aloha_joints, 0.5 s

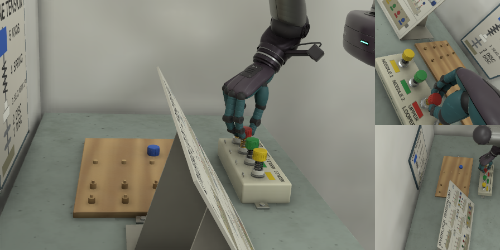R joints -25 71 -40 137 -45 -77 20, 343 0 77, 0 0 -100, 82 57 0, 16, tips 15 30 124, 23 62 125, 6 61 125, -10 42 56, -22 41 52. Torso joints 842. Base. Camera 511 1062 423, -4 -95 -30, -100 3 5
[-0.432, 1.233, -0.697, 2.399, -0.785, -1.336, 0.355, 0.17, 0.015, 0.030, 0.124, 0.023, 0.062, 0.125, 0.006, 0.061, 0.125, -0.010, 0.042, 0.056, -0.022, 0.041, 0.052, 0.842, 0.000, 0.000, 0.000]

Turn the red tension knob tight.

[-0.687, 1.052, -0.344, 2.462, 0.466, -0.692, 0.723, 0.01, 0.018, 0.052, 0.117, 0.022, 0.051, 0.122, 0.005, 0.051, 0.121, -0.011, 0.042, 0.056, -0.021, 0.040, 0.052, 0.842, 0.000, 0.000, 0.000]
